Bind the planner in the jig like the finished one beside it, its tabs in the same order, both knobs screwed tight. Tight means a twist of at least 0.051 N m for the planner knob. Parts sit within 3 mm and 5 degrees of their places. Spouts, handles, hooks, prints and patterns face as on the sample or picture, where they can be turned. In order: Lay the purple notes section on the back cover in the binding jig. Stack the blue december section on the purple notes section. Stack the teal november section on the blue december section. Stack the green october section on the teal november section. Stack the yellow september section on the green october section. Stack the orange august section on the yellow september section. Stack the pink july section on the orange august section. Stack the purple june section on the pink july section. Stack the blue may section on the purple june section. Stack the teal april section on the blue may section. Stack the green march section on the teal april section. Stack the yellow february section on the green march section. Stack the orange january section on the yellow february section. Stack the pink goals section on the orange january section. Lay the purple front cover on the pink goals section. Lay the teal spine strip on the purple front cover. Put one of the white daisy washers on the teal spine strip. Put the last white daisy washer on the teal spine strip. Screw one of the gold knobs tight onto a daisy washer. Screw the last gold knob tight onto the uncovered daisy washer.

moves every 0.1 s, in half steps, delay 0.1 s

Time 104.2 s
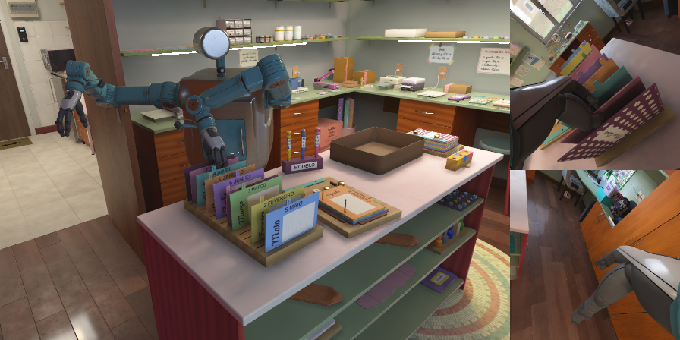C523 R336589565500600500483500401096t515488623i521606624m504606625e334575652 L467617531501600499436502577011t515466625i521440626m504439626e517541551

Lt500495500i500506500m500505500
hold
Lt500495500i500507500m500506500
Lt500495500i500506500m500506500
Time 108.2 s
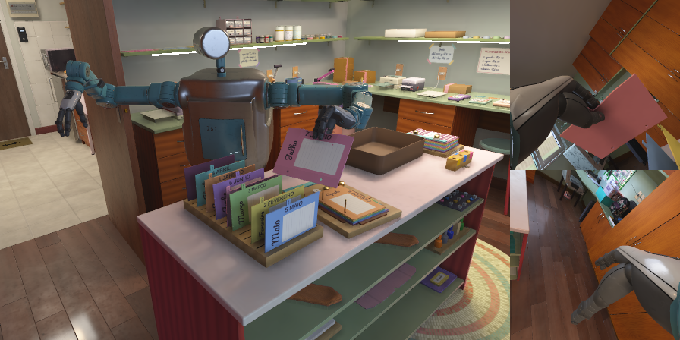C523 R336589565500600500483500401096t515488623i521606624m504606625e334575652 L549577483442551436534586537000t515460624i521447626m504446625e597571591

L573542559493530510500
L569550562494528508500
L564560564495524506500
L561566562497518505500
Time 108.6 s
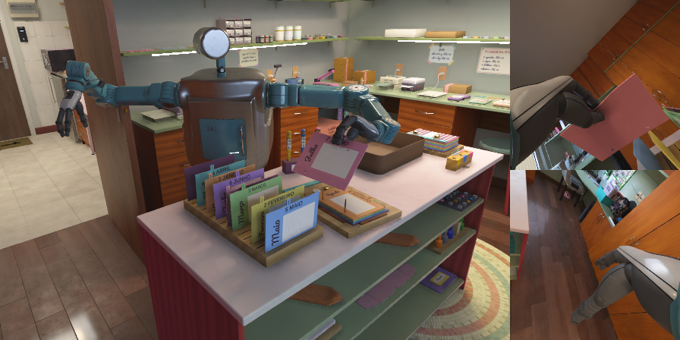C523 R336589565500600500483500401096t515488623i521606624m504606625e334575652 L564588497428544446536590526000t515460624i521447626m504446625e598574594

L557570560500514504500
L553576558499510502500
L548576551500506500500
L540570540503504499500
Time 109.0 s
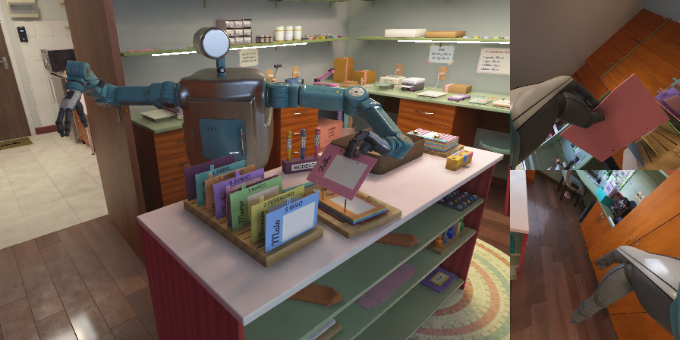C523 R336589565500600500483500401096t515488623i521606624m504606625e334575652 L576603510424542451536591522000t515460624i521447626m504446625e598577594

L531560531504502496500
L525552522506502492500
L520544514508502488500t502489496i499509496
L517538511508500488500
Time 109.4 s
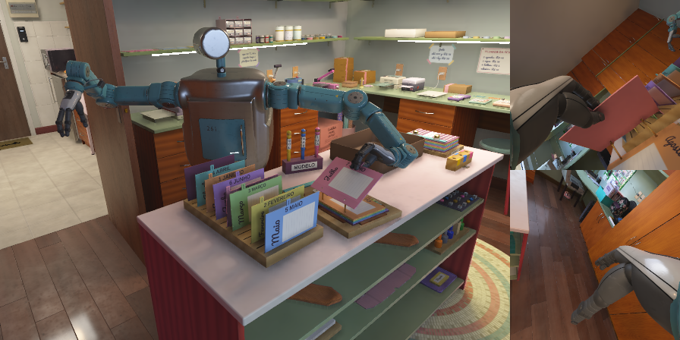C523 R336589565500600500483500401096t515488623i521606624m504606625e334575652 L583616516426550454542587526000t515460624i521448625m504446625e597580591

L513532509505500489500
L510524507505500491500
L505514503
hold
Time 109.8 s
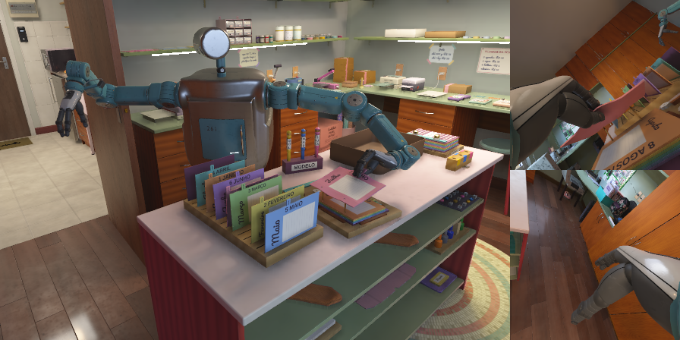C523 R336589565500600500483500401096t515488623i521606624m504606625e334575652 L585621517429554456546584528000t515460624i521448625m504446625e597581591

L500500500
hold
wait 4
L500500500500498500500
L502500501
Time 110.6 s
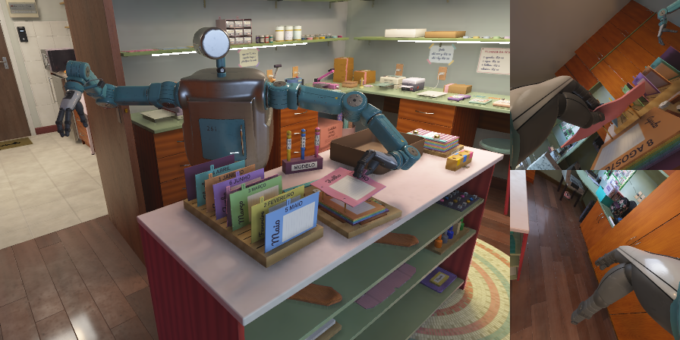C523 R336589565500600500483500401096t515488623i521606624m504606625e334575652 L585621517429554456546584529000t515460624i521448625m504446625e597581591

L504500502
L505500503
L505500503
hold
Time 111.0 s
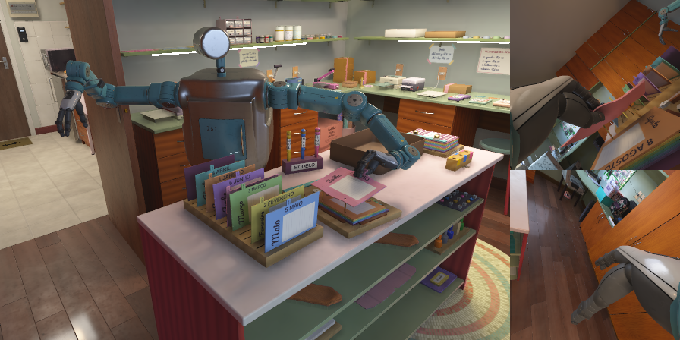C523 R336589565500600500483500401096t515488623i521606624m504606625e334575652 L585621517429554455546584529000t515460624i521448625m504446625e597581591

L503500504
L503504504
L504508502
L502510501502500496500
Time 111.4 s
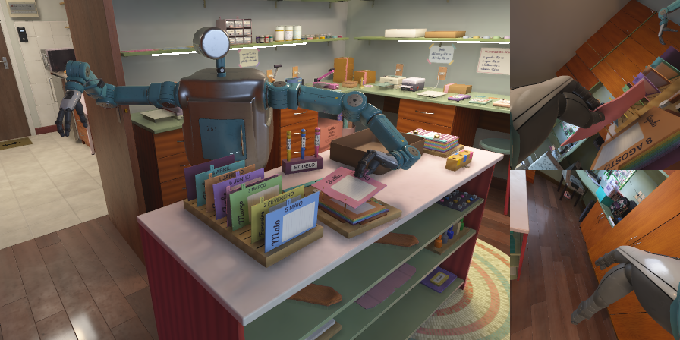C523 R336589565500600500483500401096t515488623i521606624m504606625e334575652 L586621518429554455546584529000t515460624i521448625m504446625e597581591

L500512500503500495500
L498520499507500490500
L496530498511500483500
L496538498513500479500
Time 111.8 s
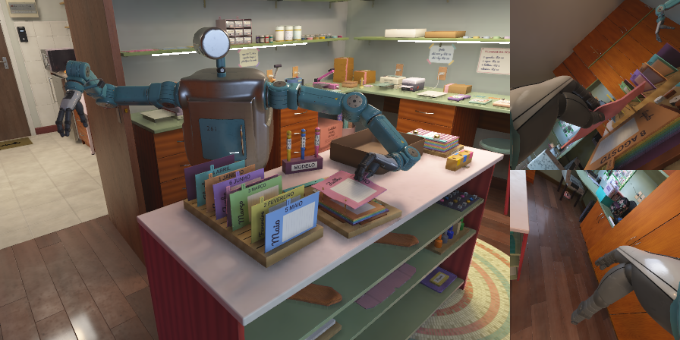C523 R336589565500600500483500401096t515488623i521606624m504606625e334575652 L586625518432560457551580532000t515460624i521448625m504446625e597581591

L496540498513500479500
L496534498510500485500
L498524499506500488500
hold
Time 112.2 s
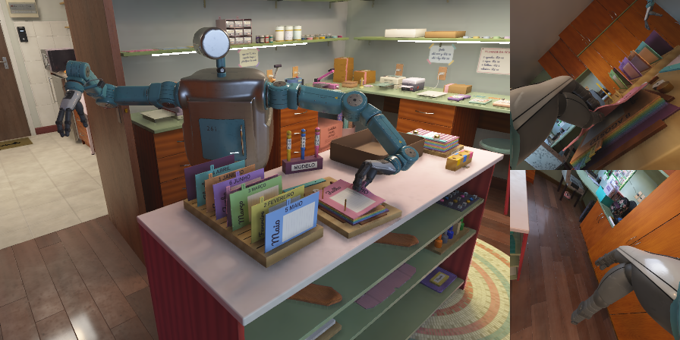C523 R336589565500600500483500401096t515488623i521606624m504606625e334575652 L585634517441571463560570538000t516460624i521448625m504447625e597581591

L500504500
hold
hold
Lt501491497i500506498m501502499
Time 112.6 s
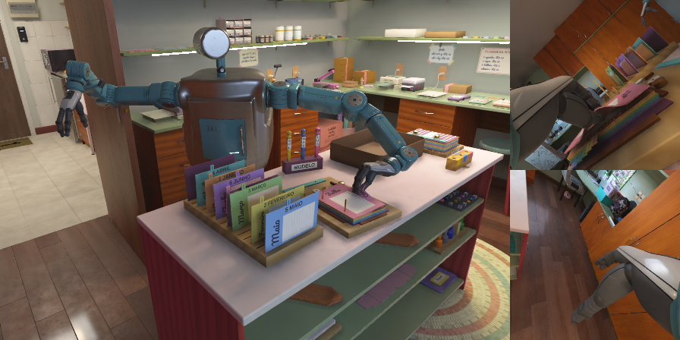C523 R336589565500600500483500401096t515488623i521606624m504606625e334575652 L585635517442573463562569538000t516460624i521448625m504447625e597581591

Lt500497499i500502499m500501500
Lt500501500i500499500m500499500
L500498500t500501500i500499500
Lt500502500i500498500m500498500
Lt500502500i500497500m500497500
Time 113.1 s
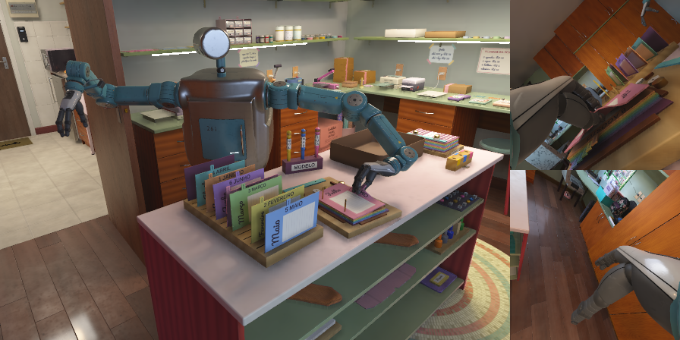C523 R336589565500600500483500401096t515488623i521606624m504606625e334575652 L585635518442573463562569538001t515463624i521446625m504446625e597580591

Lt500505500i500493500m500494500
Lt500508499i500492500m500492500
Lt500508499
L500500500502500501500t500504500i500496500
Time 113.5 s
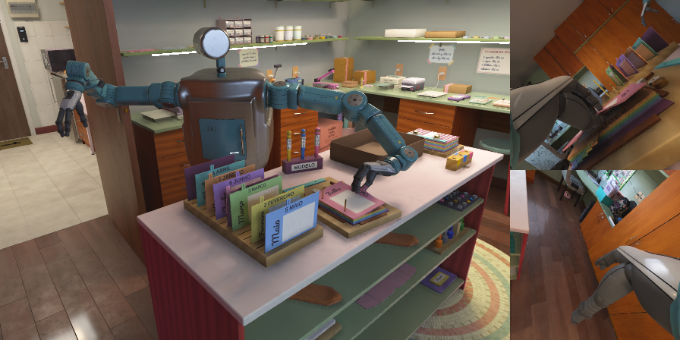C523 R336589565500600500483500401096t515488623i521606624m504606625e334575652 L585634517442573463562569538016t515470624i521439625m504438625e597580591

hold
Lt500499501
L502500501
L511500505
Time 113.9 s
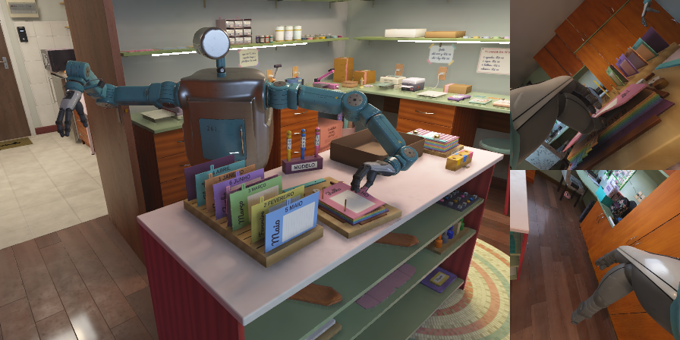C523 R336589566500600500483500401096t515488623i521606624m504606625e334575652 L585634518442573464562569539018t515471624i521437625m504437625e597580591

L522498514
L537496523
L545496530
L526494520499494502500
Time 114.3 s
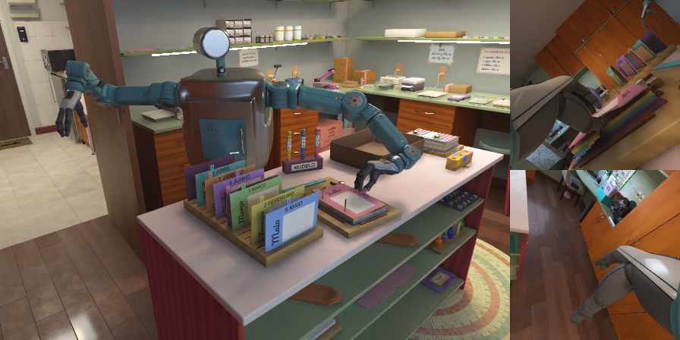C523 R336589566500600500483500401096t515488623i521606624m504606625e334575652 L593634522442573463561569539018t515470625i521437625m504437625e597582591

L497492505499488502500
L470486494496478503500
L447478485496470504500
L430472478496466504500
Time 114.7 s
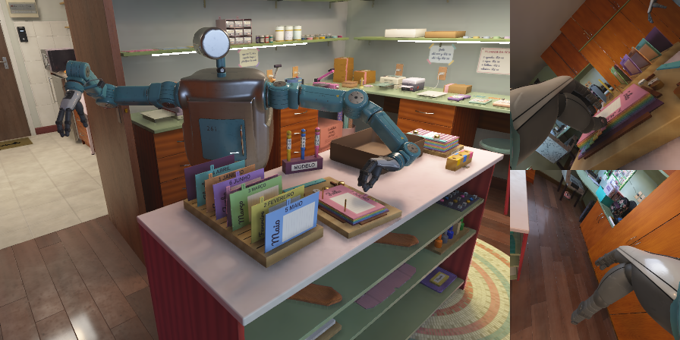C523 R336589565500600500483500401096t515488623i521606624m504606625e334575652 L589632521446571455555570545018t515470625i521437625m504437625e601577604

L422466476497464501500
L417462474500464500500
L414456470503464499500
L412454467507464495500
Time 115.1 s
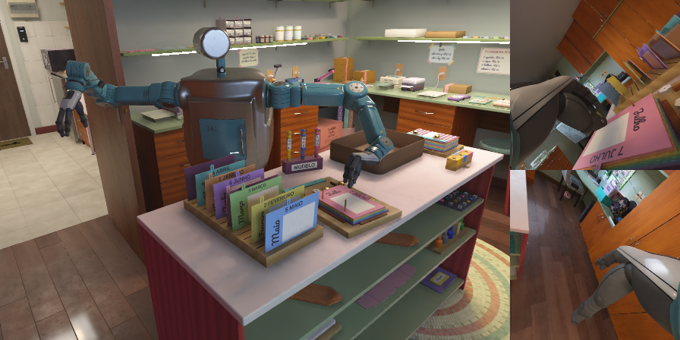C523 R336589566500600500483500401096t515488623i521606624m504606625e334575652 L573624515459570442541571557018t515470625i521437625m504437625e603574618

L413452467510466494500
L421456471514474494500
L428462475516480495500e495544475
L430462474517480493500e498516452
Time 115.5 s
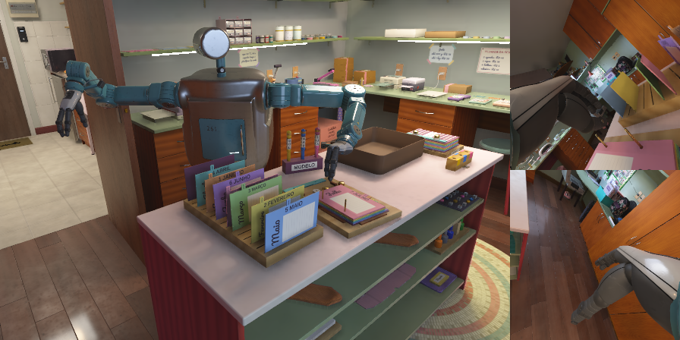C523 R336589566500600500483500401096t515488623i521606624m504606625e334575652 L554614508476578442529563572018t515470625i521437625m504437625e602582618

L429452471520476492500e497476422
L426448469523474494500
L425448471526474493500
L428452475528476494500
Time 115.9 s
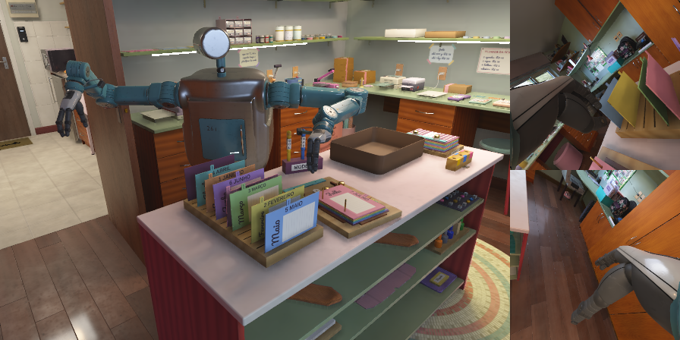C523 R336589565500600500483500401096t515488623i521606624m504606625e334575652 L541605503488586451519550584018t515470625i521437625m504437625e600572598

L429456482529476497500
L429458486529476497500
L431462490529474497500t500499500
L431466494526472497500
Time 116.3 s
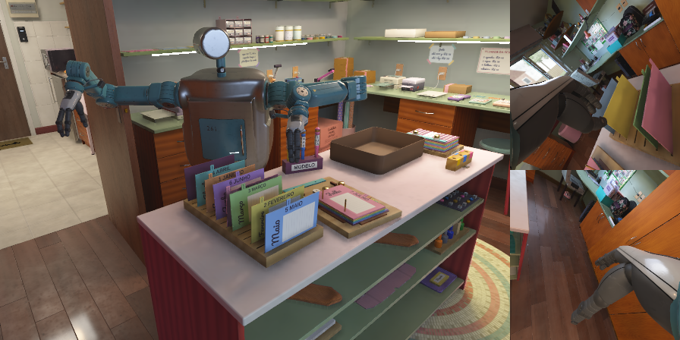C523 R336589565500600500483500401096t515488623i521606624m504606625e334575652 L525596500498595470504530595018t515470625i521437625m504437625e587556576

L428472500524470501500
L428480506521470504500e412444440
Re499506497 L430490510517468502500e413452450
L432498510511464501500e413460456
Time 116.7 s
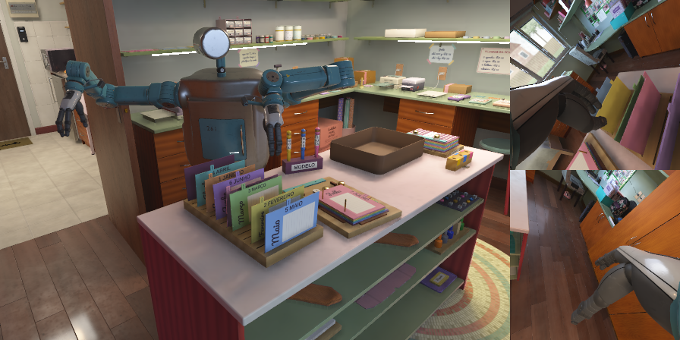C523 R336589565500600500483500401096t515488623i521606624m504606625e334575652 L510591501502599487482514597017t515469625i521437625m504437625e569544563

L435508510506462501500
L438516511504462502500
L444526510500464500500e413484472
L452532507496466498500
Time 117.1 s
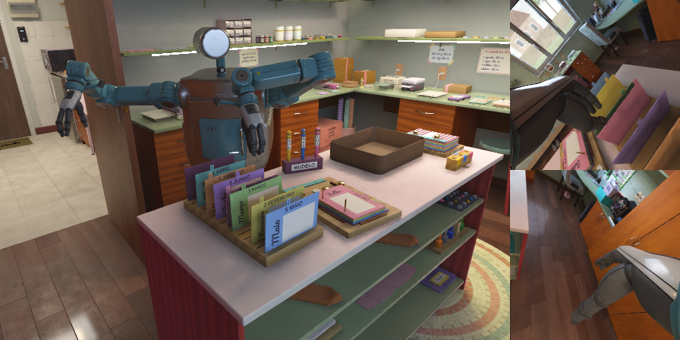C523 R336589566500600500483500401096t515488623i521606624m504606625e334575652 L497593504504600492455509589017t515469625i521437625m504437625e549539555

L461540507496470498500
L470552505496476498500
L484560501496486498500
L493562501498494499500
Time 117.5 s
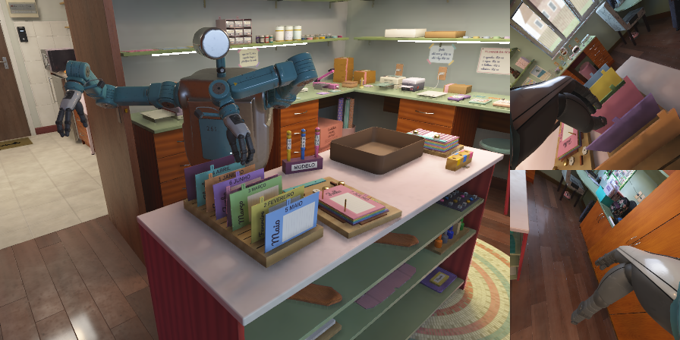C523 R336589565500600500483500401096t515488623i521606624m504606625e334575652 L489605505508599491438512577017t515469625i521437625m504437625e537543550

L498560499
L500552500e491520491
L503538499
L503522499
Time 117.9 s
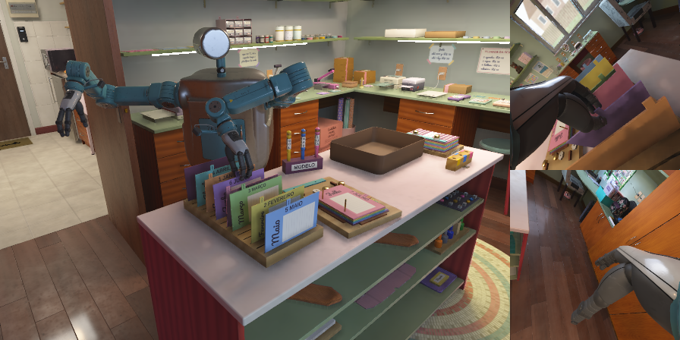C523 R336589565500600500483500401096t515488623i521606624m504606625e334575652 L489616504508599490437512577017t515469625i521437625m504437625e535548548

hold
hold
hold
hold
hold
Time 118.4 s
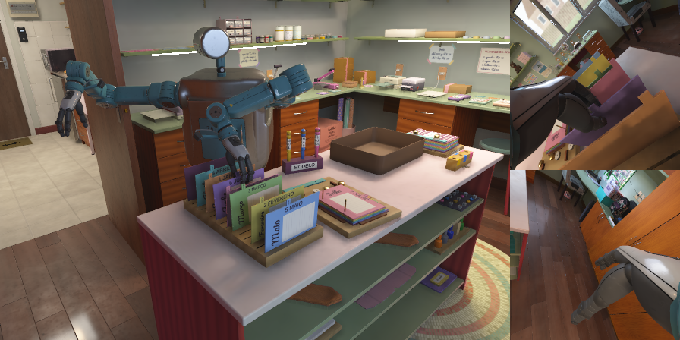C523 R336589565500600500483500401096t515488623i521606624m504606625e334575652 L489617504508599491437512577017t515469625i521437625m504437625e536549547

Lt500495500i500504500m500504500
Lt500494500
Li500505500m500504500
Lt500494500i500505500m500505500
Lt500495500i500505500
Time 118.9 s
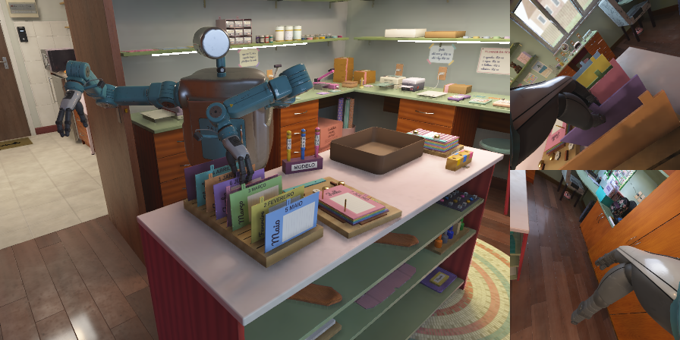C523 R336589565500600500483500401096t515488623i521606624m504606625e334575652 L489617504508599491437512577007t515463625i521442625m504441625e536549548

Lt500495500i500505500m500505500
Lt500495500i500505500m500505500
Lt500498499i500501500m500505500
Lt500495498i500502499m500500499
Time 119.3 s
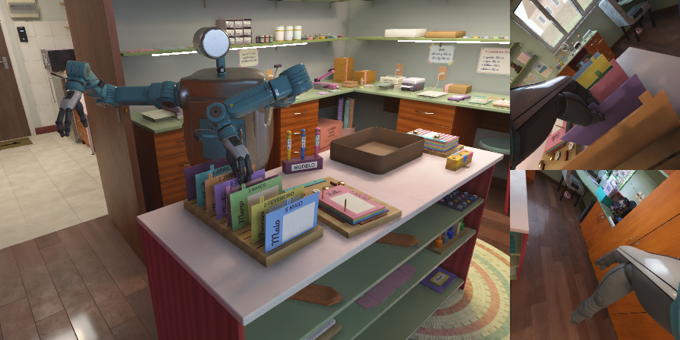C523 R336589566500600500483500401096t515488623i521606624m504606625e334575652 L489617504508599490437512577000t515461625i521446626m504446626e536549548

Lt501490497i500504498m500501499
Lt501486495i499507497m501502498
Li499508497
L500494500m501504498
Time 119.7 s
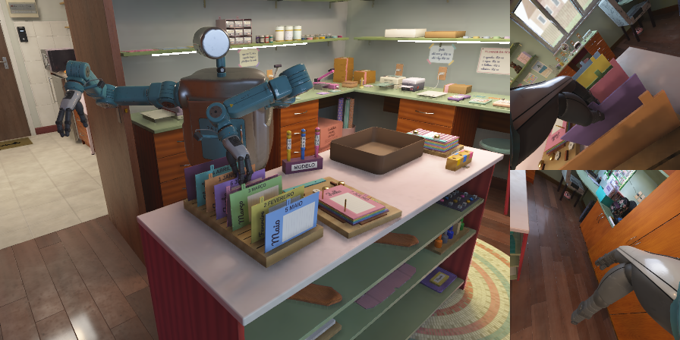C523 R336589565500600500483500401096t515488623i521606624m504606625e334575652 L489617504508599491437512577000t515458624i521445625m504445625e536549548

L498480499
L500458500
L500428500
L500404500e507452521
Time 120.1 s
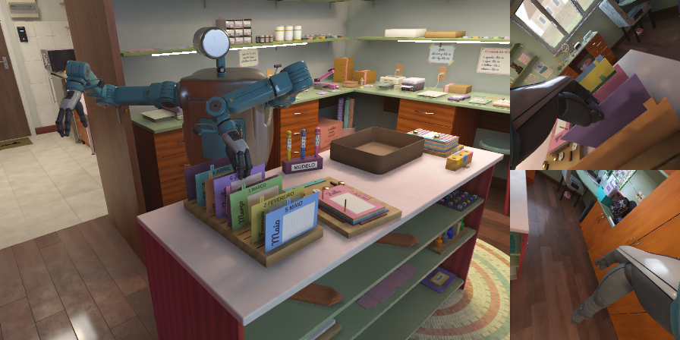C523 R336589565500600500483500401096t515488623i521606624m504606625e334575652 L489608504508599490437512577000t515459624i521446625m505445625e537545549

L500392500e505448525
L500390500e501452525
L500392500e498454526
L504400497498502499500
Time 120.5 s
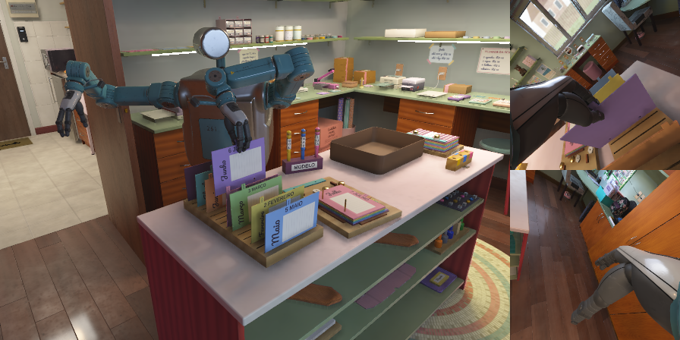C523 R336589565500600500483500401096t515488623i521606624m504606625e334576652 L489584504508599491437512577000t515459624i521446625m505445625e537534555

L514418489497506496500
L529436479492512494500
L542452465487518491500
L553462457481524488500
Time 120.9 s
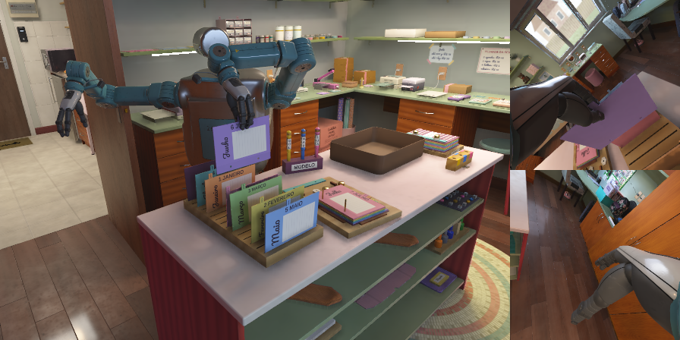C523 R336589565500600500483500401096t515488623i521606624m504606625e334575652 L495569500511598484444519581000t515459624i521446625m505445625e542530559

L557470453478526486500
L557476450477528488500e562504520
L554486451477528488500
L552492450474526489500
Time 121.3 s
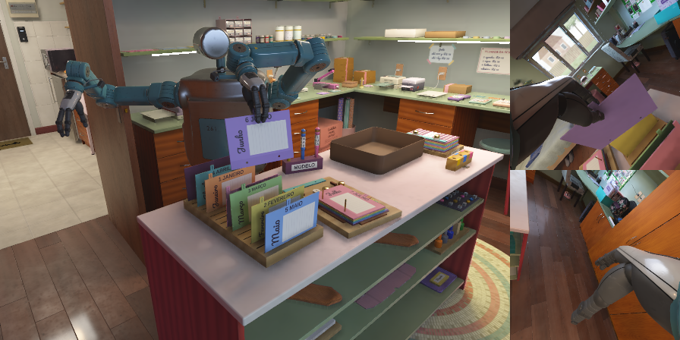C523 R336589565500600500483500401096t515488623i521606624m504606625e334575652 L507564488515593466464537586000t515459624i521446625m505445625e555531562

L552498450473526491500
L552502450472528493500
L553504453473528495500
L554508456475528496500
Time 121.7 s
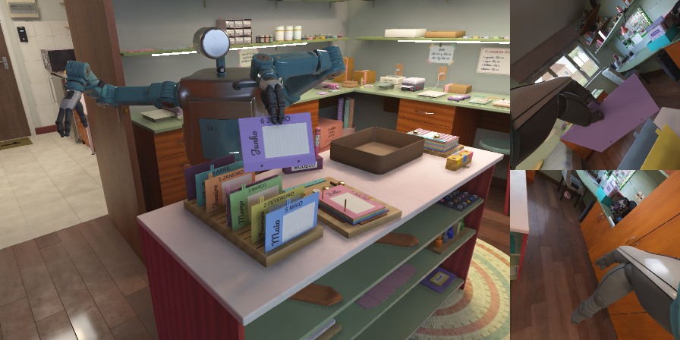C523 R336589565500600500483500401096t515488623i521606624m504606625e334575652 L518563477511583445484556581000t515459624i521446625m505445625e569539566

L554508456474530498500e560544528
L554508460474530498500e556546531
L554506464478532500500
L556506470479532501500
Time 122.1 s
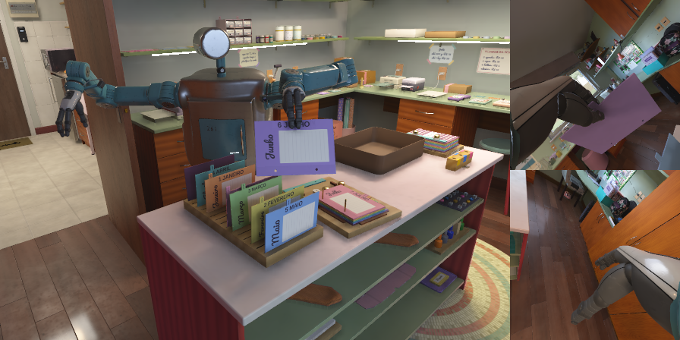C523 R336589566500600500483500401096t515488623i521606624m504606625e334576652 L529565467498572430503570572000t515459624i521446625m505445625e582550572

L555504476480534503500
L553506484482536504500
L551506492484536505500
L548508502487536504500
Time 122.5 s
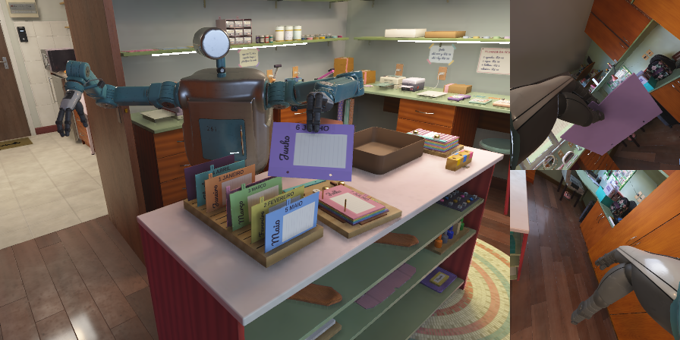C523 R336589565500600500483500401096t515488623i521606624m504606625e334576652 L540566463478562425518579559000t515459624i521446625m505445625e589559578

L546510512488538505500
L546514521490538506500
L545518532490538506500
L542526541491538504500
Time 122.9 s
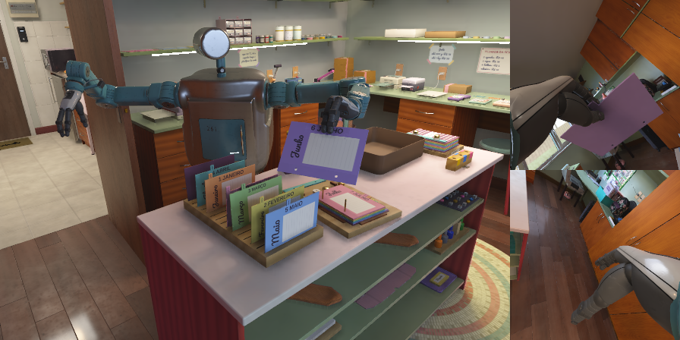C523 R336589565500600500483500401096t515488623i521606624m504606625e334576652 L549569468455555429529584546000t515459624i521446625m505445625e592564582

L543532553493538505500
L544542563495536506500
L545552570495534506500
L545560574495530506500
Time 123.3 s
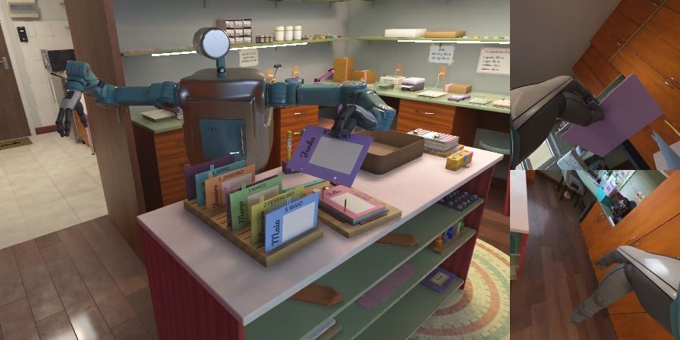C523 R336589565500600500483500401096t515488623i521606624m504606625e334576652 L559577481436549441536587533000t515459624i521446625m505445625e595569585

L544564576496526507500
L543568574497522505500t502489496m500505498
L543572571497516505500
L543574571498512504500
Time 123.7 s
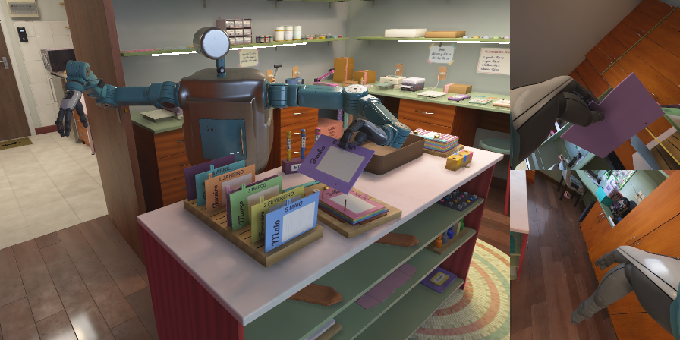C523 R336589565500600500483500401096t515488623i521606624m504606625e334576652 L568592498426545450537589525000t516459624i521446625m505446625e597574590

L545574570498508504500
L544572563
L539566551
L534558540502500496500
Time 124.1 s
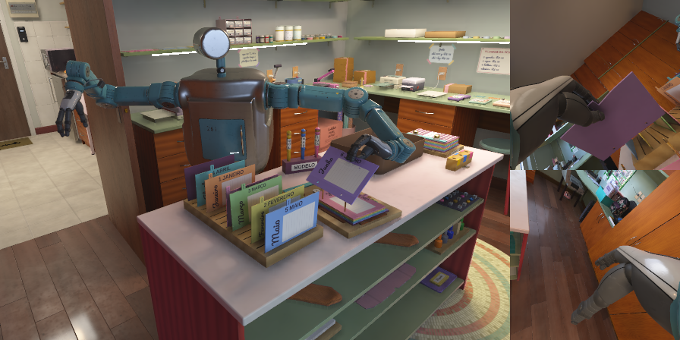C523 R336589565500600500483500401096t515488623i521606624m504606625e334576652 L578607511423543452536590522000t516459624i521446625m505446625e598578593

L527552527506500492500
L520544517508502488500
L518538513508502488500
L515534510507500490500
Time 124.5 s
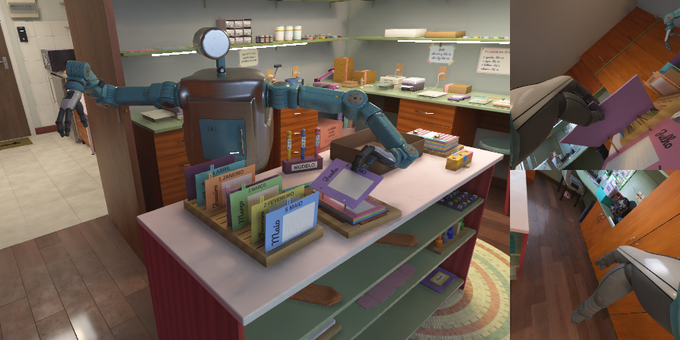C523 R336589565500600500483500401096t515488623i521606624m504606625e334576652 L583617516426550455543586526000t516459624i521446625m505446625e597580591

L511524505505500491500
L507514504503500495500
L504506502502500496500
hold
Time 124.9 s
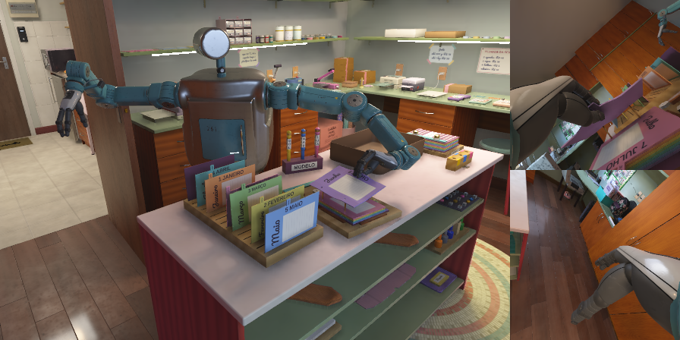C523 R336589565500600500483500401096t515488623i521606624m504606625e334576652 L585621517429555456546584529000t516459624i521446625m505446625e597581591

hold
hold
L499500497500502500500
L502500496
L502500496500502500500
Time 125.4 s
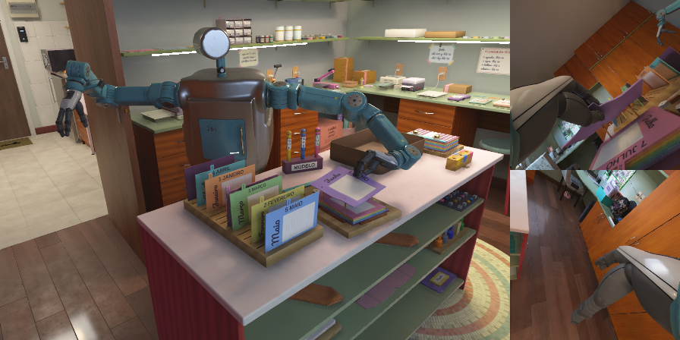C523 R336589565500600500483500401096t515488623i521606624m504606625e334576652 L585621517428555457547584528000t516459624i521446625m505446625e596581590

L504500500500502500500
L504500502
L505500503
L504500504
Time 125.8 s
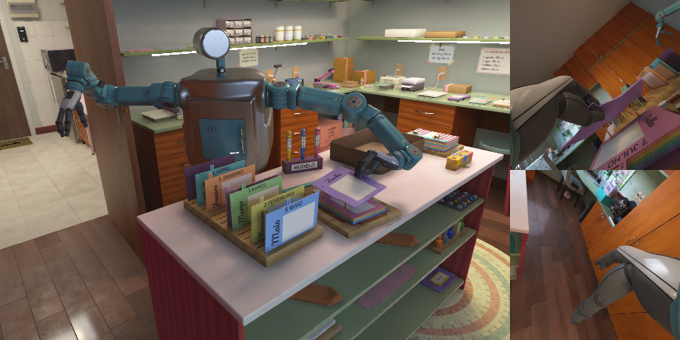C523 R336589565500600500483500401096t515488623i521606624m504606625e334576652 L586621517428555457547584528000t516459624i521446625m505446625e596582589

hold
L504500502
L504502502
L504504502
